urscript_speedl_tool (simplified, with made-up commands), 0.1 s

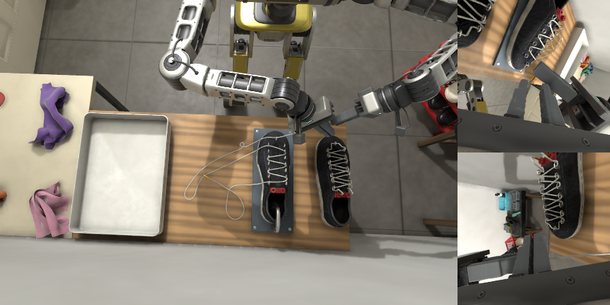R 274 799 206, 70 66 -27, -72 67 -21, 3. L 295 787 234, -72 67 -20, -64 -75 -18, 20. Base. Camera 1866, -1 98 18, 100 1 0

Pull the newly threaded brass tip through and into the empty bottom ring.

right: speedl(in_tool([0.000, 0.000, 0.000, 0.00, 0.00, 0.00]), a=5)
right: rq_move(255)
left: speedl(in_tool([0.000, 0.000, 0.000, 0.00, 0.00, 0.00]), a=5)
left: rq_move(230)
set_base([0.000, 0.000, 0.00])
